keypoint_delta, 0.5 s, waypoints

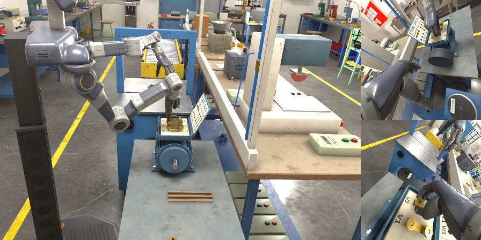R -26 632 1418, 0 100 -1, -3 1 100, 19, tips 15 30 124, 24 64 125, 6 64 125, -10 43 56, -22 42 51. L -74 539 1748, 0 100 0, -67 0 74, 96, tips 15 12 123, 21 -106 124, 4 -106 125, -13 -107 122, -28 -104 102. Base. Camera 1631, 2 42 91, 100 -5 0

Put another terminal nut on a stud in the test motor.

R500504501494501515505500484t500512497i499495499m500493497r500500500l500500500 L500500500 B500500500
